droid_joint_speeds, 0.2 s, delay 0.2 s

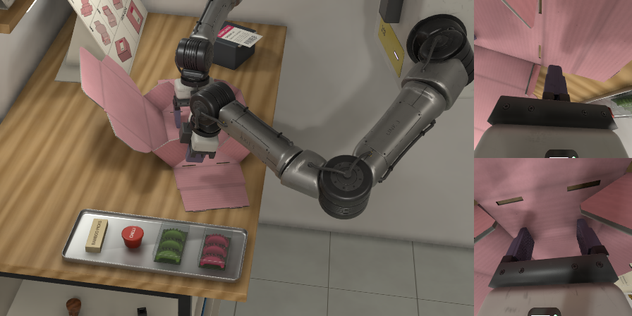R joints 84 13 -102 80 91 -69 -29, 556 13 17, -1 13 -99, -100 -10 0, 76. L joints 58 43 -56 99 70 -86 50, 569 224 64, 18 -22 -96, -5 97 -23, 0. Torso joints 273. Base. Camera 665 1615 1123, -11 -79 -60, -99 10 5

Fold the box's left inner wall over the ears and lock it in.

[0.00, 0.00, 0.00, 0.00, 0.00, 0.00, 0.00, 0.19, -0.03, 0.31, -0.05, 0.00, 0.07, -0.29, -0.19, 1.00, 0.000, 0.000, 0.000, 0.00]
